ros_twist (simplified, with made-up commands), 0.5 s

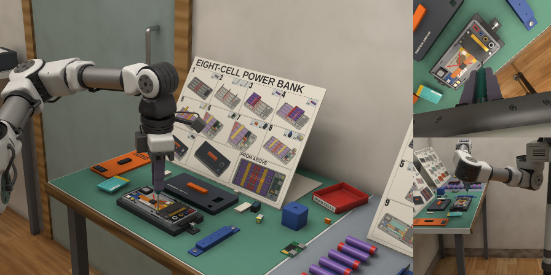R 591 -27 952, 0 0 -100, -30 -95 0, 14. Base. Camera 132 -912 1466, 51 77 -38, 84 -53 3

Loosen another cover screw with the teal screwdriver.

twist: {linear: {x: -0.001, y: 0.000, z: 0.000}, angular: {x: 0.00, y: 0.00, z: 2.04}}
gripper: {position: 0.000}
cmd_vel: {linear: {x: 0.000, y: 0.000}, angular: {z: 0.000}}
